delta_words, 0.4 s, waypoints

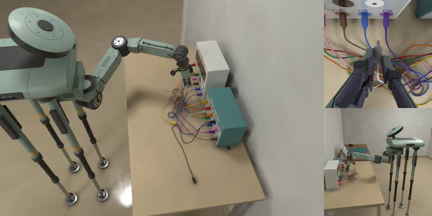R 162 1045 1063, 23 97 3, 14 0 -99, 12. Base. Camera 1175, 0 77 64, 100 0 0

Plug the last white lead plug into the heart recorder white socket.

R right 40 down 9 away 11 ccw 1 tipright 1 close 12 B500500500
